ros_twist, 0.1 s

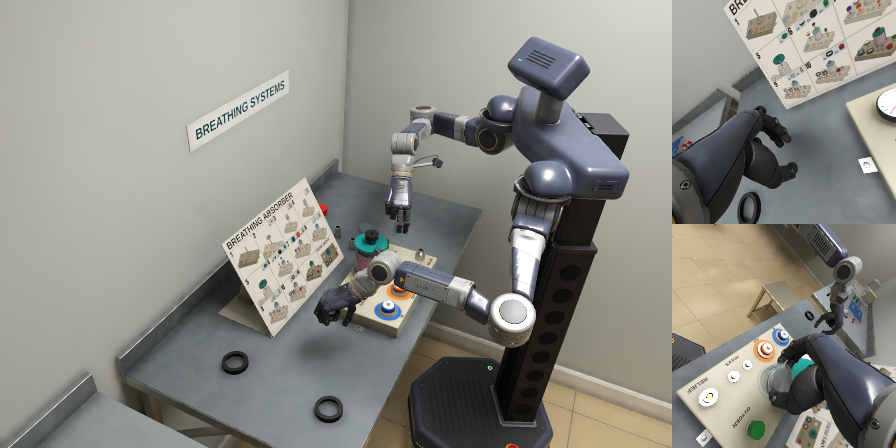R 364 -37 1024, -1 0 -100, 11 99 0, 40, tips 15 19 124, 24 74 125, 6 74 125, -10 42 56, -22 41 51. L 552 280 928, 0 0 -100, -98 18 0, 31, tips 15 -24 124, 24 -70 125, 7 -70 125, -10 -40 66, -22 -39 60. Base. Camera 562 1318 1928, 0 -83 -56, -100 -2 3

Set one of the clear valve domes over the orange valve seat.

right_twist: {linear: {x: 0.011, y: 0.225, z: 0.074}, angular: {x: -0.06, y: 0.03, z: 0.20}}
right_gripper: {position: 0.025}
right_thumb: {thumb_x: 0.000, thumb_y: 0.000, thumb_z: 0.000}
right_index: {index_x: 0.000, index_y: 0.000, index_z: 0.000}
right_middle: {middle_x: 0.000, middle_y: 0.000, middle_z: 0.000}
right_ring: {ring_x: 0.000, ring_y: 0.000, ring_z: 0.000}
right_little: {little_x: 0.000, little_y: 0.000, little_z: 0.000}
left_twist: {linear: {x: 0.000, y: 0.000, z: 0.000}, angular: {x: 0.00, y: 0.00, z: 0.00}}
left_gripper: {position: 0.031}
left_thumb: {thumb_x: 0.000, thumb_y: 0.000, thumb_z: 0.000}
left_index: {index_x: 0.000, index_y: 0.000, index_z: 0.000}
left_middle: {middle_x: 0.000, middle_y: 0.000, middle_z: 0.000}
left_ring: {ring_x: 0.000, ring_y: 0.000, ring_z: 0.000}
left_little: {little_x: 0.000, little_y: 0.000, little_z: 0.000}
cmd_vel: {linear: {x: 0.000, y: 0.000}, angular: {z: 0.00}}
